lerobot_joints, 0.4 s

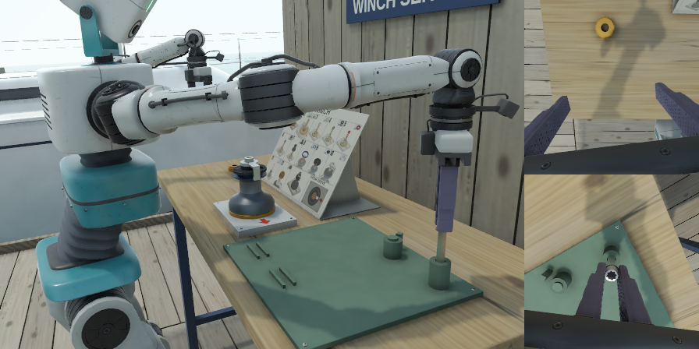R joints 107 65 -106 54 -84 93 -146, 480 -600 126, 0 0 -100, -72 -69 0, 18. L joints 109 64 -89 93 -80 108 -149, 450 379 219, 0 0 -100, 0 -100 0, 128. Torso joints 365. Base. Camera -129 -1034 429, 48 83 -28, 86 -51 -5
{"right_j1.pos": 106.6, "right_j2.pos": 65.4, "right_j3.pos": -106.2, "right_j4.pos": 53.7, "right_j5.pos": -84.1, "right_j6.pos": 93.2, "right_j7.pos": -146.2, "right_grip.pos": 14, "left_j1.pos": 109.2, "left_j2.pos": 63.6, "left_j3.pos": -88.5, "left_j4.pos": 93.1, "left_j5.pos": -80.0, "left_j6.pos": 108.0, "left_j7.pos": -148.7, "left_grip.pos": 100, "t1.pos": 365.1, "forward.pos": 0.0, "left.pos": 0.0, "turn_left.pos": 0.0}

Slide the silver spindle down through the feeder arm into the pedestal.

{"right_j1.pos": 110.9, "right_j2.pos": 63.7, "right_j3.pos": -104.9, "right_j4.pos": 51.3, "right_j5.pos": -85.6, "right_j6.pos": 98.8, "right_j7.pos": -147.1, "right_grip.pos": 8, "left_j1.pos": 109.2, "left_j2.pos": 63.7, "left_j3.pos": -88.5, "left_j4.pos": 93.2, "left_j5.pos": -80.0, "left_j6.pos": 108.0, "left_j7.pos": -148.7, "left_grip.pos": 100, "t1.pos": 365.2, "forward.pos": -0.1, "left.pos": 0.0, "turn_left.pos": 0.0}
